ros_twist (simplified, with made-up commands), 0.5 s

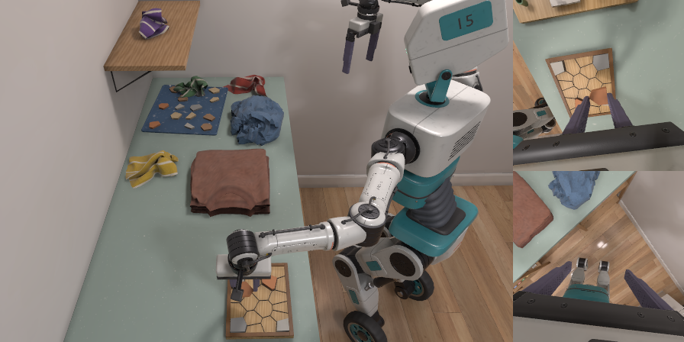R 371 -30 374, 0 0 -100, 0 -100 0, 128. L 108 752 98, 18 -17 -97, 68 74 -1, 42. Base. Camera -358 1149 1060, 54 -51 -67, -68 -73 0

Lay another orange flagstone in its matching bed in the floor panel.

right_twist: {linear: {x: 0.000, y: 0.000, z: 0.000}, angular: {x: 0.00, y: 0.00, z: 0.00}}
right_gripper: {position: 0.128}
left_twist: {linear: {x: -0.004, y: 0.049, z: -0.095}, angular: {x: -0.04, y: -0.04, z: 0.00}}
left_gripper: {position: 0.032}
cmd_vel: {linear: {x: 0.000, y: 0.000}, angular: {z: 0.000}}
